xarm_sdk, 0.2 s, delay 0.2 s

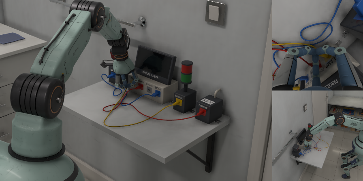R 661 110 820, 23 -6 -97, 94 -25 24, 1, tips 0 -9 134, 8 -1 132, -8 -2 132. Base. Camera -916 -806 1666, 79 44 -43, 49 -87 1
arm.set_servo_cartesian([661.3, 109.7, 819.6, 166.3, 0.1, 75.0])
arm.set_gripper_position(7)
arm.move_thumb(0.0, -9.2, 133.9)
arm.move_index(7.7, -1.4, 132.4)
arm.move_middle(-8.4, -2.1, 132.0)
base.move(0.0, 0.0, 0.0)

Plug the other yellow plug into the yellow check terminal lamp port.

arm.set_servo_cartesian([653.8, 111.0, 819.5, 165.9, -0.1, 74.9])
arm.set_gripper_position(2)
arm.move_thumb(0.0, 3.8, 124.0)
arm.move_index(-6.3, -4.4, 120.8)
arm.move_middle(6.0, -4.3, 120.5)
base.move(0.5, -0.1, 0.0)
